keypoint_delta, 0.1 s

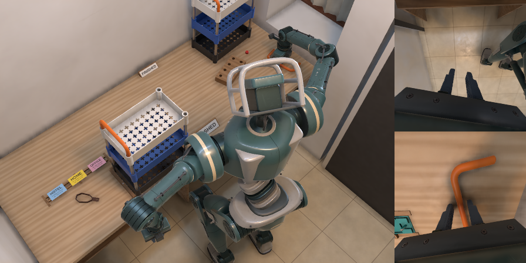R 439 1585 1453, 1 100 0, 61 0 80, 33. L -150 1677 567, 0 100 0, 89 0 46, 27. Base. Camera 2317, 1 84 55, 100 -1 0

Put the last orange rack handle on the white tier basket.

R500501500520500526480500474 L500500500 B500500500
